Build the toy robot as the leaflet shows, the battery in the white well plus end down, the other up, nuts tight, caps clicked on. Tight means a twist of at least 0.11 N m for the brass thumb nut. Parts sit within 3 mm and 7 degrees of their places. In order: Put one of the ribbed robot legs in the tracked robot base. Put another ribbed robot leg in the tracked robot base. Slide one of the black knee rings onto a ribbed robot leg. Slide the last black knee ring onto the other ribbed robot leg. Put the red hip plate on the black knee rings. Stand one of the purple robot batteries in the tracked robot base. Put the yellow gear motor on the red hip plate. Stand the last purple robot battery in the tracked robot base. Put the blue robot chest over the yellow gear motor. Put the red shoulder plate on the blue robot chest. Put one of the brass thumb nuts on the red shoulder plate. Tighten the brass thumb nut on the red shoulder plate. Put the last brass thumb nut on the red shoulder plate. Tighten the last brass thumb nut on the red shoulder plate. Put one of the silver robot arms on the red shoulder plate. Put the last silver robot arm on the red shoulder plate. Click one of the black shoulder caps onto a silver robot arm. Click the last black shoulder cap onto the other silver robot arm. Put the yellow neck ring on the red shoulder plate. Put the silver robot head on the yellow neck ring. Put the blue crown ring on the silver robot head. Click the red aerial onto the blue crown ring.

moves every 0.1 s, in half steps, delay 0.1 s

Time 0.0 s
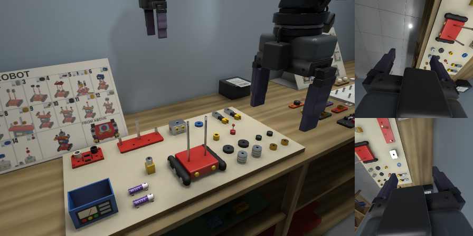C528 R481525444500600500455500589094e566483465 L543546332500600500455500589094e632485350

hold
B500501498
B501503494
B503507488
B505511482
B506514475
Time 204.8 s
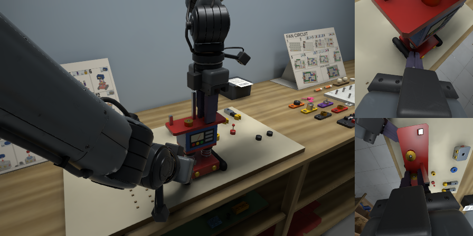C528 R516566368499600500458500591021e574465404 L501594354530566569592500461002e459484271

R498500501500574500500
R500500500500574500490
R502500499500566500500
R502500499500540500500
hold
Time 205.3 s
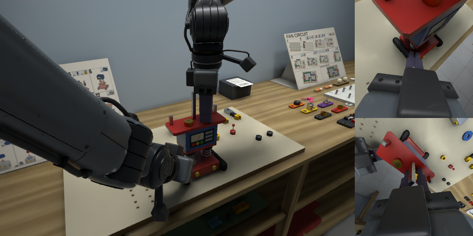C528 R515566368500600500525500597021e580472398 L501594355530566569592500461002e459484270

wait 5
R500502497
hold
hold
R500502497500516500500
R500500497500530500500e504506492
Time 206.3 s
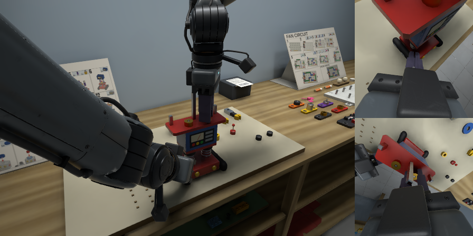C528 R515566368500600501532500595021e581473397 L501594355530566569592500461002e459484270

R499500496498536501500
R499500496498534501500
R499500496497520500500
hold
R498500497500502500500
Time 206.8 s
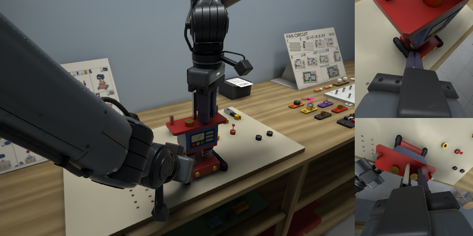C528 R516566368500600500554500584021e582475395 L501594355530566569592500461002e459484271

hold
hold
R499500498500500500500
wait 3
R499500498500500500510
R499500498500500500506
hold
hold
R500498500 L497510495
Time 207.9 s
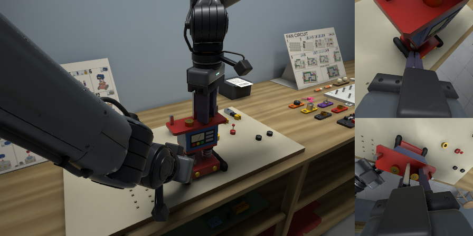C528 R515566368500600500554500584027e582475395 L501594355530566569592500461002e459484271

R502478503501502502500 L492496481
R506454508501504502500 L482480464497502502540
R518444529505510507500 L470454458497508502540
R535446559510518510500 L455436458497514502540
R541476581513522511500 L448430466495520503540
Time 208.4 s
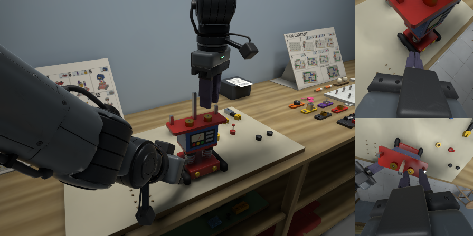C528 R518556373496600503559500581027e587473397 L495587347531568566590500457002e453479264

R533512592513522511500e574472521 L441428473493526505540
R523538594513520511500e560474516 L437428476493528505540
R517550593513516511500e546480509 L438428478493528505540
R517558589510516510500e532486504 L438428475493528505540
R513558591510516510500e520492503 L441428476492528503535
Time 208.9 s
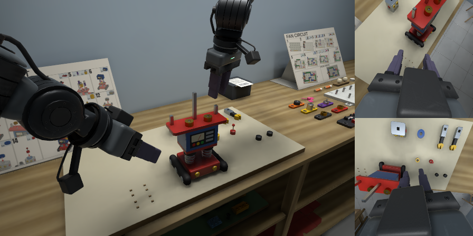C528 R526563397489598516573497568027e604466402 L479567339543574552577501436062e426462258

R513558591511516509500e508496501 L449440480492524503500
R515558590511516509500e502500499 L462456485495518503500
R517558589510516510500e493506497 L481476491498510501500
R516558587510516510508e485512493 L493492497
R516558587510516510500e476516490
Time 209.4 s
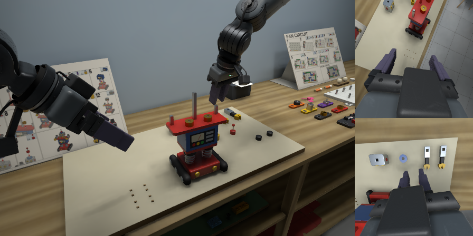C528 R531579423484595528583498555027e605466402 L469554335548577542566500425090e407445264

R514558586510514510500e466520487
R510556566507512507500e458524483
R506554540505508504500e455526478
R502536516e468518483
R501514504e488506494 L500500500
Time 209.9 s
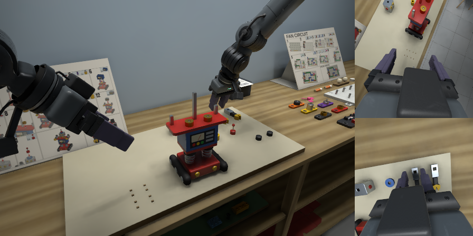C528 R534594440482592536589500546035e596472398 L469554335548577542566500425090e407445264

Re499500498
R500500500
hold
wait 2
R500500500501500502500
hold
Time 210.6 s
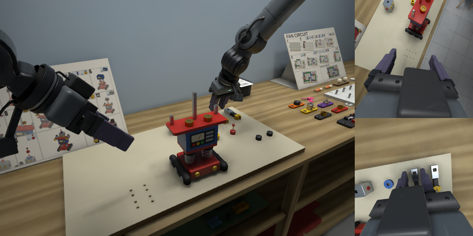C528 R534594441482591536589500546035e594473398 L469554335548577542566500425090e407445264

hold
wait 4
R500502500
hold
hold
hold
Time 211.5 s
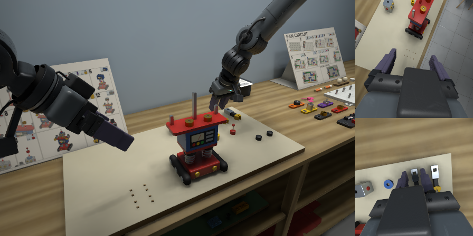C528 R534595441481591536589500546035e594473397 L469554335548577542566500425090e407445264

R500518500
R500534500
R499534498
R500522500
R501510502
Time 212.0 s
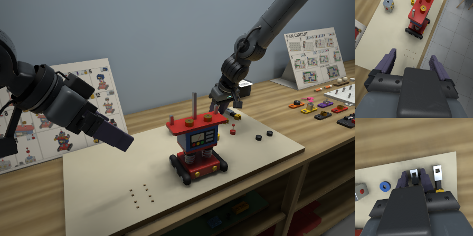C528 R534601441481591536589500546035e588476394 L469554335548577542566500425090e407445264

R501504502
hold
R499500498499500498475
hold
hold
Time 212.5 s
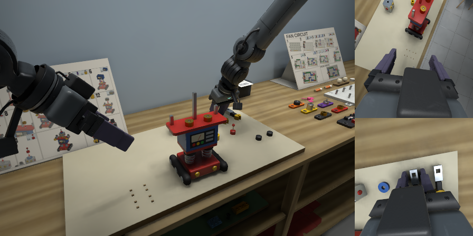C528 R534602441482592536589500546035e586477393 L469554335548577542566500425090e407445264

hold
hold
hold
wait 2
R498474494
R492446486
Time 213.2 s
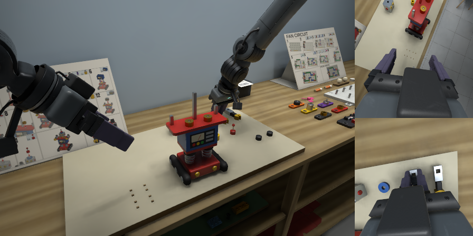C528 R534602441482592536589500546019e586476393 L469554335548577542566500425090e407445264

R484432467500500497500e555470532
R468432442e542474524
R461432432498500497500
R463432431497502495500
R461430432499502496500
